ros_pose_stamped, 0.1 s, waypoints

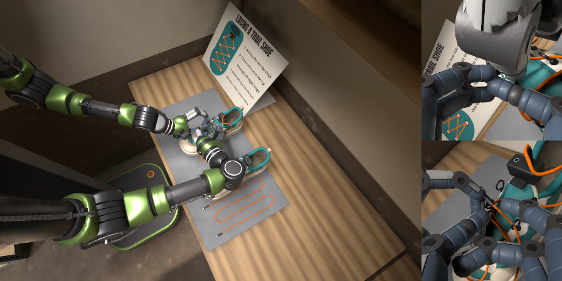R 516 -57 139, 39 76 -52, 74 -60 -31, 0, tips 0 -11 146, 12 18 147, -12 -21 97. L 534 -19 140, 99 -13 -7, -12 -43 -90, 0, tips 0 4 129, 12 -5 132, -12 -3 131. Base. Camera 356 -367 800, 19 36 -91, 88 -47 0
right_pose: {position: {x: 0.5156, y: -0.0566, z: 0.1386}, orientation: {x: -0.816, y: -0.307, z: -0.365, w: 0.328}}
right_gripper: {position: 0.0000}
right_thumb: {thumb_x: 0.0000, thumb_y: -0.0109, thumb_z: 0.1456}
right_index: {index_x: 0.0115, index_y: 0.0176, index_z: 0.1467}
right_middle: {middle_x: -0.0115, middle_y: -0.0215, middle_z: 0.0974}
left_pose: {position: {x: 0.5336, y: -0.0193, z: 0.1405}, orientation: {x: -0.593, y: 0.427, z: -0.601, w: 0.323}}
left_gripper: {position: 0.0000}
left_thumb: {thumb_x: 0.0000, thumb_y: 0.0043, thumb_z: 0.1293}
left_index: {index_x: 0.0115, index_y: -0.0049, index_z: 0.1319}
left_middle: {middle_x: -0.0115, middle_y: -0.0030, middle_z: 0.1308}
base: {forward: 0.0000, left: 0.0000, turn_left: 0.000}

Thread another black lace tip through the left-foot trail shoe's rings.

right_pose: {position: {x: 0.5220, y: -0.0532, z: 0.1346}, orientation: {x: -0.815, y: -0.306, z: -0.365, w: 0.329}}
right_thumb: {thumb_x: 0.0000, thumb_y: -0.0113, thumb_z: 0.1456}
right_index: {index_x: 0.0115, index_y: 0.0180, index_z: 0.1468}
right_middle: {middle_x: -0.0115, middle_y: -0.0220, middle_z: 0.0971}
left_pose: {position: {x: 0.5335, y: -0.0194, z: 0.1405}, orientation: {x: -0.595, y: 0.427, z: -0.600, w: 0.323}}
left_thumb: {thumb_x: 0.0000, thumb_y: 0.0005, thumb_z: 0.1271}
left_index: {index_x: 0.0115, index_y: -0.0001, index_z: 0.1290}
left_middle: {middle_x: -0.0115, middle_y: -0.0010, middle_z: 0.1298}
base: {forward: -0.0005, left: -0.0001, turn_left: 0.001}
